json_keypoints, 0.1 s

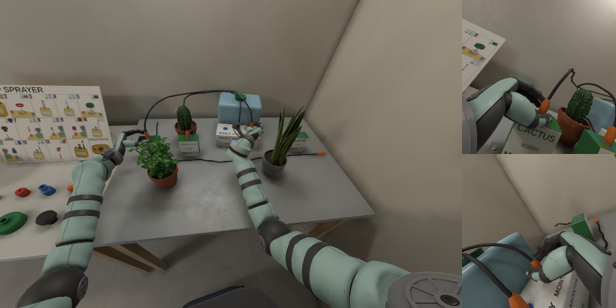R 722 -297 108, 98 -11 -17, -11 -99 5, 24, tips 12 21 105, 20 57 105, 6 58 105. L 726 144 107, 34 -92 -20, -92 -29 -26, 22, tips 13 -22 104, 20 -57 105, 6 -57 105. Base. Head -16 34. Camera 200 -24 516, 65 -23 -73, -27 -96 7
{"right": {"points": [604.8, -282.9, 129.2, 724.4, -274.9, 107.1, 719.8, -318.2, 109.3], "thumb": [12.5, 21.2, 104.8], "index": [19.8, 57.1, 104.9], "middle": [5.9, 57.8, 105.1]}, "left": {"points": [685.0, 254.0, 131.7, 706.5, 137.8, 101.9, 745.3, 149.9, 112.7], "thumb": [12.8, -22.1, 104.5], "index": [20.1, -56.7, 105.0], "middle": [5.7, -56.7, 104.8]}, "base": [0.0, 0.0, 0.000], "head": [-0.283, 0.588]}

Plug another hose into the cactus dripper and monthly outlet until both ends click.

{"right": {"points": [604.8, -282.8, 129.1, 723.9, -279.6, 107.2, 720.3, -313.3, 109.0], "thumb": [12.5, 27.5, 104.8], "index": [19.8, 53.6, 105.4], "middle": [4.9, 52.9, 105.1]}, "left": {"points": [684.9, 254.0, 131.6, 706.7, 137.9, 102.0, 745.0, 149.8, 112.7], "thumb": [12.7, -22.0, 104.5], "index": [20.2, -56.5, 104.9], "middle": [5.0, -56.9, 105.1]}, "base": [0.1, 0.0, 0.001]}
